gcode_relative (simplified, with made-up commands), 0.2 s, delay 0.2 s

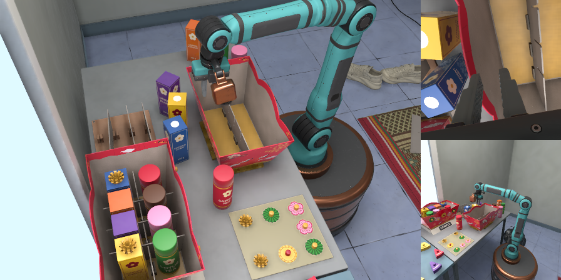R 571 -80 224, 5 -2 -100, -94 35 -5, 21. Base. Camera 1160 734 1188, -38 -51 -77, -81 59 1

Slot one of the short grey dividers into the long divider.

G91 G1 X39.6 Y-24.3 Z6.6 A-0.5 B-1.2 C-0.4 S21.1
